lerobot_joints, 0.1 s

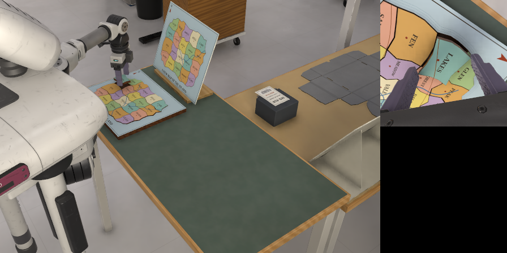R joints -65 100 98 55 78 90 -110, 770 405 51, -1 0 -100, 86 50 -1, 74. Torso joints 576. Base. Camera -172 -760 973, 59 51 -62, 65 -76 -1
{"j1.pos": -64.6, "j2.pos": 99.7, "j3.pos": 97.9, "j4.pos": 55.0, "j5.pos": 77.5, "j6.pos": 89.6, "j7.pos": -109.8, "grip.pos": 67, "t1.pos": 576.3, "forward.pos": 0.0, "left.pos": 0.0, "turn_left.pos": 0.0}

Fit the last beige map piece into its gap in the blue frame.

{"j1.pos": -64.7, "j2.pos": 99.1, "j3.pos": 98.2, "j4.pos": 55.3, "j5.pos": 77.9, "j6.pos": 89.0, "j7.pos": -109.9, "grip.pos": 59, "t1.pos": 576.3, "forward.pos": -0.1, "left.pos": 0.1, "turn_left.pos": 0.0}
